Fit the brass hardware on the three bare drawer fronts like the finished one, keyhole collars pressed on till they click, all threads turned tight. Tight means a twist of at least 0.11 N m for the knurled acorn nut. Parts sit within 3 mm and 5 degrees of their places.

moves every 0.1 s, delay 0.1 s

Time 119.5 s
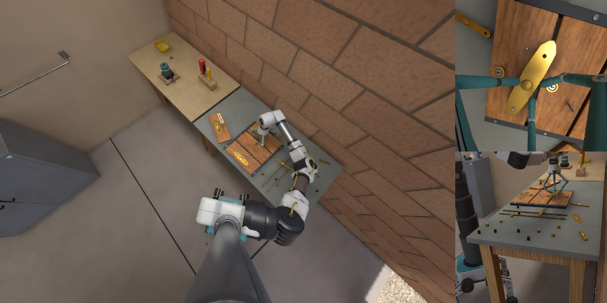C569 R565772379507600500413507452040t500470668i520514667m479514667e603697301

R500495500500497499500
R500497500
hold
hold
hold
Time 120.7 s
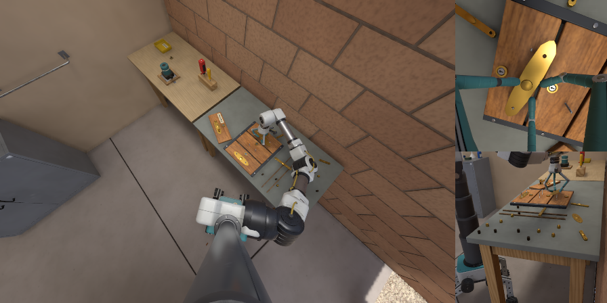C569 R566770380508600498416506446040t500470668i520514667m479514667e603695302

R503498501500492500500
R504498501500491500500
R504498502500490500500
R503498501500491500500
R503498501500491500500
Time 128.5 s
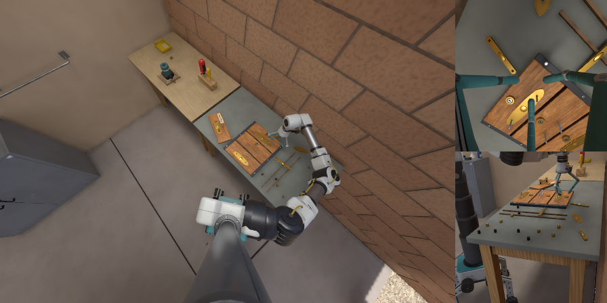C569 R602764372501600504443504418053t500467674i528516674m472517674e626687281

R576510476500487499500
R576513476500487499500
R571515477500488499500
R564516479500489499500
R552515483501491499500
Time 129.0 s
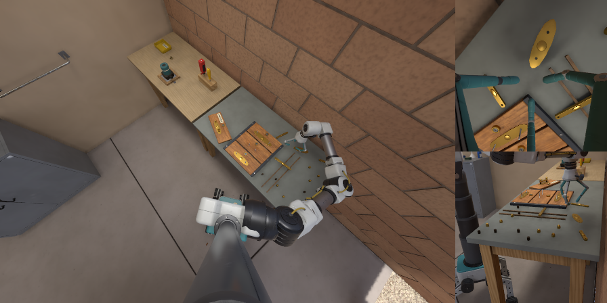C569 R630769364501600504457504410053t500467674i529516674m472517674e633684271

R541513486501493499500
R528511490501495499500
R518508493
R509505496
R503503498500499499500
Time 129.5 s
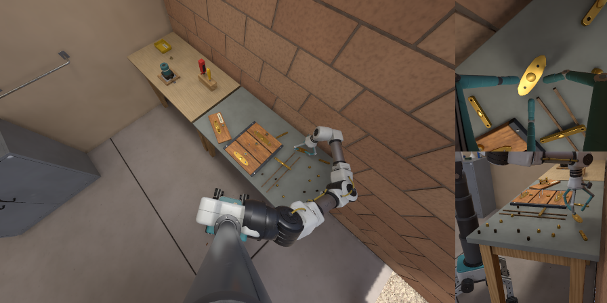C569 R644774359501600505465505406053t500467674i529516674m472517674e634684268

hold
hold
hold
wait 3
R498503498
R498508497
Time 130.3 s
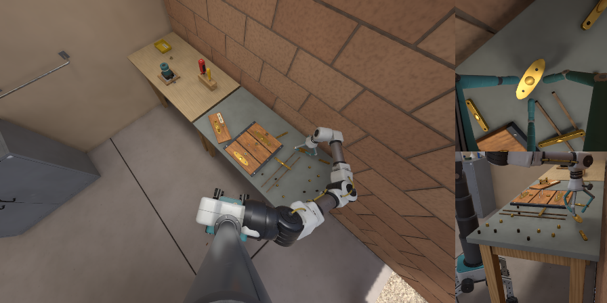C569 R644775359502600505466505406053t500467674i529516674m472517674e634685268

R498513497500501500500
R498515497
R498515498
R499512499
R499508499
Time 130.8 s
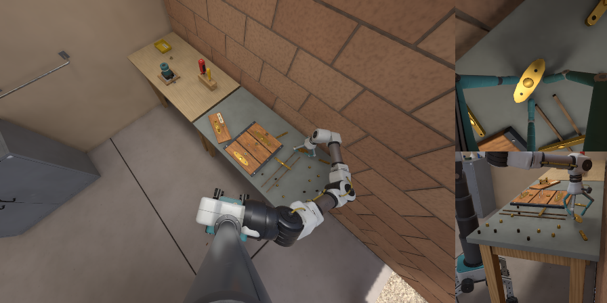C569 R644780359502600504465505407053t500467674i529516674m472517674e633686268

R499505499
hold
hold
hold
R499503499t500502499i498499499m502499499
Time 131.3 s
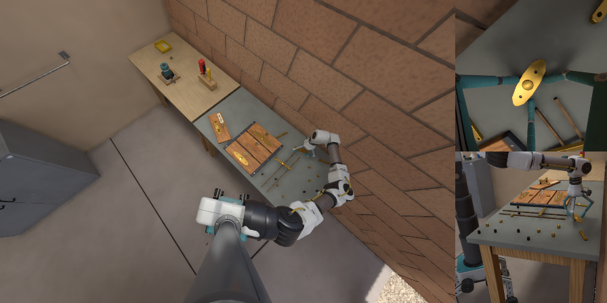C569 R644782359502600505465505407052t500467674i529516673m472517673e633687269

R499505499t500505498i494497498m506496498
R499506500t500507497i491495497m509495497
R499506500
Rt500504497i495496497m505496497
Rt500505497i495496497m504495497
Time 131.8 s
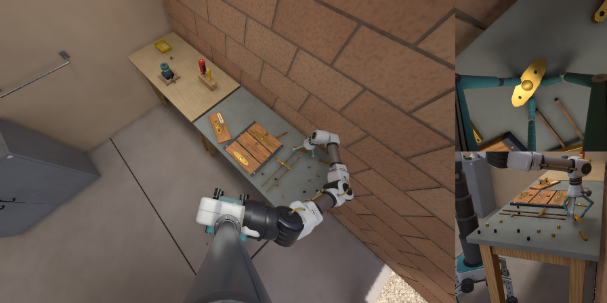C569 R645783359502600505465505407041t500472671i522514670m478515670e633688270

Rt500505498i496496498
R499504498i498496499
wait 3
R495497498499501500500i498495499m502495499
R490490498499502500500
R478482499499503500500
R465474500500505500500
